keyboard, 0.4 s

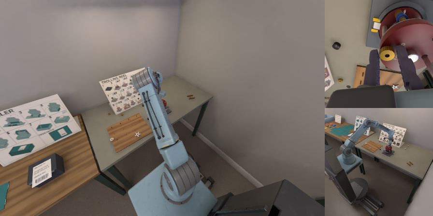R -48 597 726, -1 100 0, 90 1 -44, 25. Base. Camera 1512, 0 70 71, 100 0 0

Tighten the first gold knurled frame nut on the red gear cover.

> s10 q49 x1
